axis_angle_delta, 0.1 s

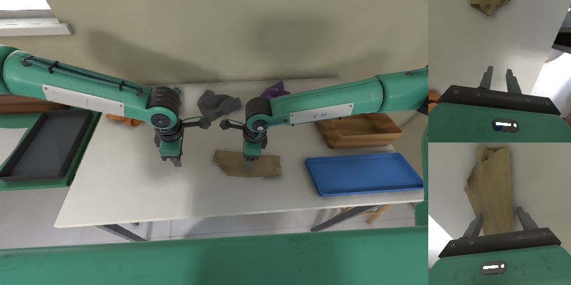R 465 -139 30, -1 0 -100, 99 -16 -1, 78. L 432 93 95, 0 0 -100, -100 5 0, 31. Head -3 53. Camera 129 -4 572, 60 -3 -80, -5 -100 0

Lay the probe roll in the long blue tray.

right position: 0.0 0.0 -0.8
left position: 0.0 0.0 0.0
